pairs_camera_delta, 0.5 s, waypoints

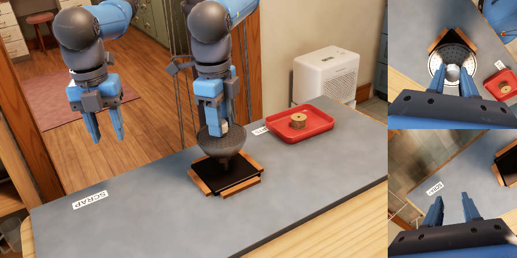R -178 10 752, 12 84 53, 99 -12 -4, 40. L 56 -7 773, 13 84 53, 50 -52 69, 31. Base. Camera 561, -13 -84 -53

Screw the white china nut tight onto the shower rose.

R: position x=+0 y=+0 z=+0 | L: position x=+0 y=+1 z=+0 rotation rx=+8.6 ry=+56.7 rz=+36.0 grip=-6 | base forward=+0 left=+0 turn_left=+0.0
